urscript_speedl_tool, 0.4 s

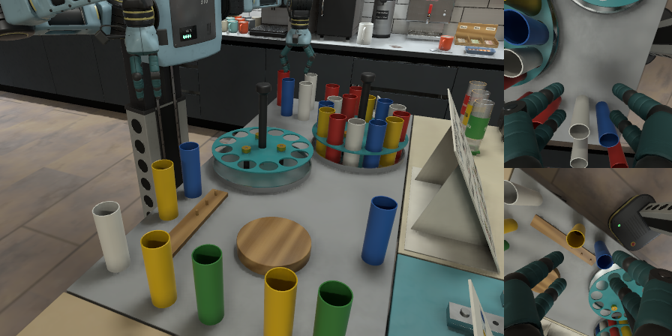R -230 263 819, 0 100 0, -24 0 97, 54, tips 18 -35 131, 19 35 131, -19 35 131, -19 -35 131. L 159 350 1322, 0 100 -1, -96 0 26, 54, tips 18 35 131, 19 -35 131, -19 -35 131, -19 35 131. Base. Camera 593, 0 50 87, 100 0 0

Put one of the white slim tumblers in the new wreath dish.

speedl(in_tool([0.000, 0.000, 0.000, 0.00, 0.00, 0.00]), a=5) # right
rq_move(132) # right
set_thumb([0.000, 0.000, 0.000]) # right
set_index([0.000, 0.000, 0.000]) # right
set_middle([0.000, 0.000, 0.000]) # right
set_ring([0.000, 0.000, 0.000]) # right
speedl(in_tool([-0.205, -0.060, 0.086, -0.01, -0.01, -1.09]), a=5) # left
rq_move(132) # left
set_thumb([0.000, 0.000, 0.000]) # left
set_index([0.000, 0.000, 0.000]) # left
set_middle([0.000, 0.000, 0.000]) # left
set_ring([0.000, 0.000, 0.000]) # left
set_base([0.000, 0.000, 0.000])
